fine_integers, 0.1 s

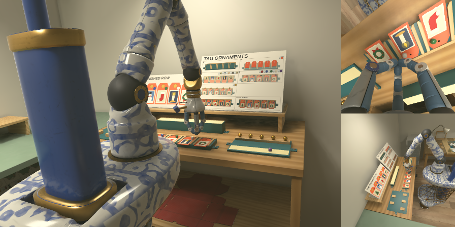R 451 -29 908, 0 0 -100, 87 50 0, 2, tips 0 -10 146, 7 4 146, -8 4 145. Base. Camera -490 -428 1248, 85 47 -24, 46 -88 -9
45101,-2873,90821,15711,27190,53,230,0,-1012,14558,726,401,14586,-802,414,14543,0,0,0

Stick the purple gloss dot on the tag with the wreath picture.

44835,-7922,90898,15715,27204,36,2054,0,-1806,14689,1601,936,14638,-1582,941,14691,-7,14,0
